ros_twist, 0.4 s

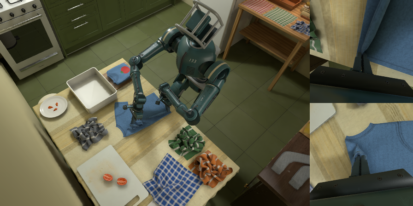R 575 14 820, 37 3 -93, -22 -97 -12, 3. L 305 71 791, 1 28 -96, -7 -96 -28, 4. Base. Camera 952 732 2180, -36 -45 -82, -79 61 1

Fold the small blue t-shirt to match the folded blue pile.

right_twist: {linear: {x: 0.001, y: -0.032, z: -0.043}, angular: {x: 0.00, y: 0.00, z: 0.00}}
right_gripper: {position: 0.004}
left_twist: {linear: {x: -0.001, y: -0.005, z: -0.006}, angular: {x: 0.00, y: 0.00, z: 0.00}}
left_gripper: {position: 0.004}
cmd_vel: {linear: {x: 0.000, y: 0.000}, angular: {z: 0.000}}
